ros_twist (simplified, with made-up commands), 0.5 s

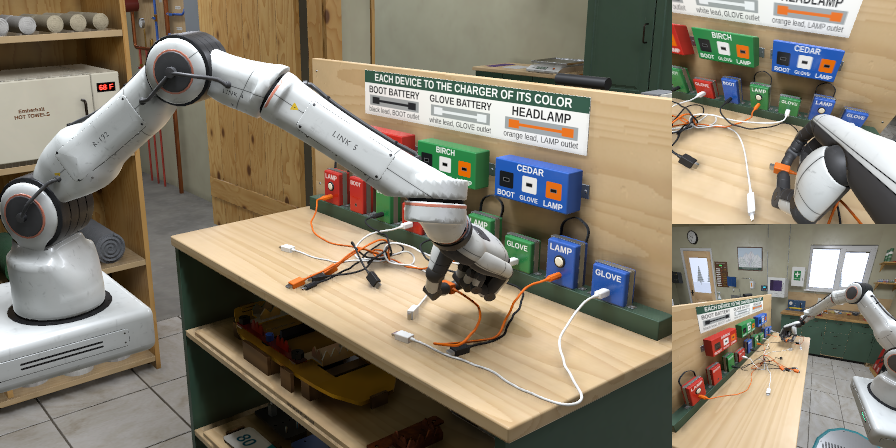R 610 -382 45, 4 44 -90, 100 -9 0, 0, tips 24 52 154, 26 80 156, 9 62 91, -14 58 81, -31 59 73. Base. Camera -276 -1300 570, 55 78 -30, 81 -58 -2

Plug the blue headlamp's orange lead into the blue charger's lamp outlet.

twist: {linear: {x: 0.000, y: 0.000, z: 0.035}, angular: {x: 0.00, y: 0.00, z: 0.00}}
gripper: {position: 0.000}
thumb: {thumb_x: 0.002, thumb_y: 0.013, thumb_z: -0.007}
index: {index_x: 0.004, index_y: -0.012, index_z: -0.007}
middle: {middle_x: 0.000, middle_y: 0.003, middle_z: -0.005}
ring: {ring_x: -0.001, ring_y: 0.006, ring_z: -0.004}
little: {little_x: 0.000, little_y: 0.000, little_z: 0.000}
cmd_vel: {linear: {x: 0.000, y: 0.000}, angular: {z: 0.000}}
